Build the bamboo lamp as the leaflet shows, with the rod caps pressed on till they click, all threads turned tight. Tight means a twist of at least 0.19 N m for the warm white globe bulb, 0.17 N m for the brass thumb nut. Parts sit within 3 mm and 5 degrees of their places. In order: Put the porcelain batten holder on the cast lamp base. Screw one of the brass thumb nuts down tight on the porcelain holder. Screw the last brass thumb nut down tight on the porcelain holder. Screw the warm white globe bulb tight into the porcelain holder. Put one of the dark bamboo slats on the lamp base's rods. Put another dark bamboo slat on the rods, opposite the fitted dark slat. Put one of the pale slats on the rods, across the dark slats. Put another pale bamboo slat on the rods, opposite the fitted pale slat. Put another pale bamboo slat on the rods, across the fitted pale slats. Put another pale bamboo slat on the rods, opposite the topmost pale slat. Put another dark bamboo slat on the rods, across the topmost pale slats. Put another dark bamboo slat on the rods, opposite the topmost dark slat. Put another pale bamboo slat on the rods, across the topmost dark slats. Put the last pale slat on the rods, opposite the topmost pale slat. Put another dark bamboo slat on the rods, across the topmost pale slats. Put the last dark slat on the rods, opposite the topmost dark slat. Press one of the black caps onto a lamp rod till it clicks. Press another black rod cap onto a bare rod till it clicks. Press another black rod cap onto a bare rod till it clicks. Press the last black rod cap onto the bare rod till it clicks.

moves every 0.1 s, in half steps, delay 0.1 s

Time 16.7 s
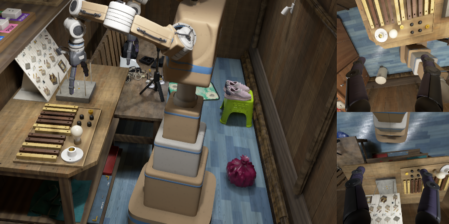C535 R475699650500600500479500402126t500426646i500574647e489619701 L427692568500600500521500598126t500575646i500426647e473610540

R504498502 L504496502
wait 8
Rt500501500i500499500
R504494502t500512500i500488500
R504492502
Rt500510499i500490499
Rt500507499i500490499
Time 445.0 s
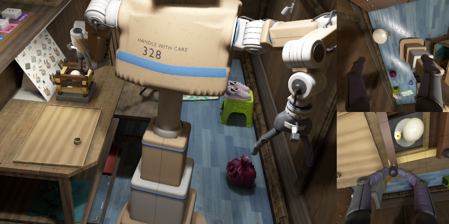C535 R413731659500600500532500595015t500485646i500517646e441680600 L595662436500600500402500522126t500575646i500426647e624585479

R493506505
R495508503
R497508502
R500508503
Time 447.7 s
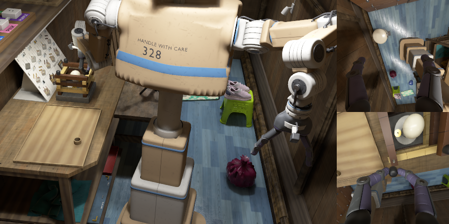C535 R415730659501600500532499595015t500485645i500517646e442680600 L595662436500600500402500522126t500575646i500426647e624585479

R489502505
R489502505
R492504506
R492504506
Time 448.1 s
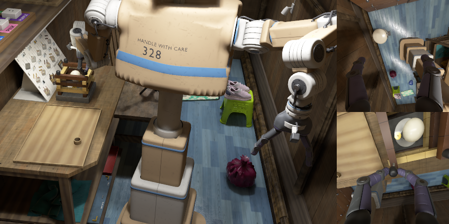C535 R413731659501600500532500595015t500485645i500517646e440679601 L595662436500600500402500522126t500575646i500426647e624585479

R492506506
R493508505
R495508503
R498508501
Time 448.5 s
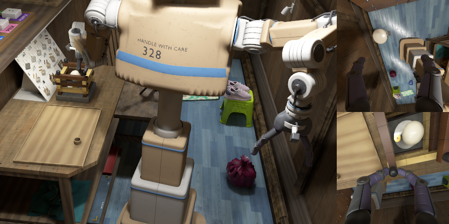C535 R411733660501600500532500595015t500485645i500517646e438679601 L595662436500600500402500522126t500575646i500426647e624585479

R501508502
R501510502
R500510500
R500510500
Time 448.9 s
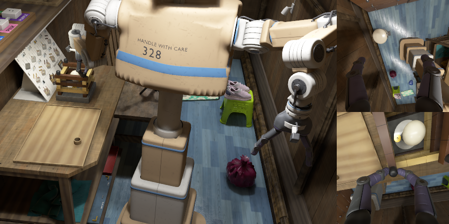C535 R411735660501600500532500595015t500485645i500517646e437679601 L595662436500600500402500522126t500575646i500426647e624585479

Rt500511496i500484494
R501498502t500513494i500480492
Rt500514494i500479491
hold
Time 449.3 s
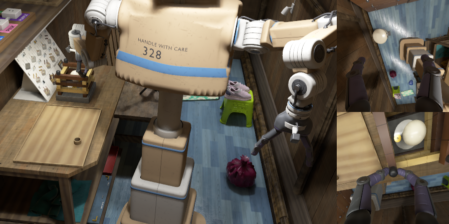C535 R411735660501600500532499595015t500485645i500517645e437679601 L595662436500600500402500522126t500575646i500426647e624585479

hold
hold
hold
R498504501t500510496i500485494
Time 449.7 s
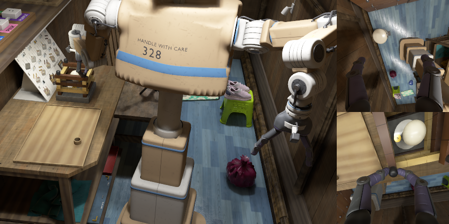C535 R411735660501600500532499595015t500485645i500517645e437679601 L595662436500600500402500522126t500575646i500426647e624585479

R498508501
R500510500t500511496i500483494
R501514502t500514494i500479492
Rt500516493i500476490
